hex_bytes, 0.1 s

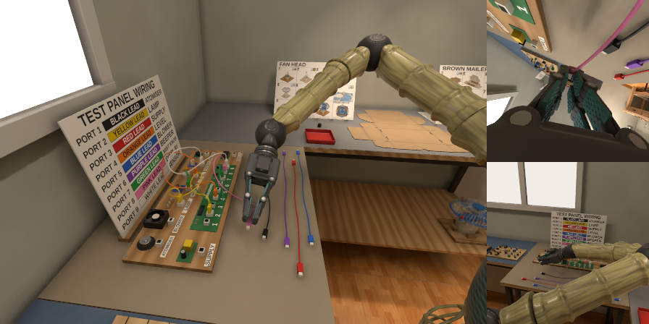R 20 392 424, -24 48 -84, 97 15 -19, 11. Camera 462, 0 51 86, 100 0 0

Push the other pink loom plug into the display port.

8887C36F17728AC6ACFF5
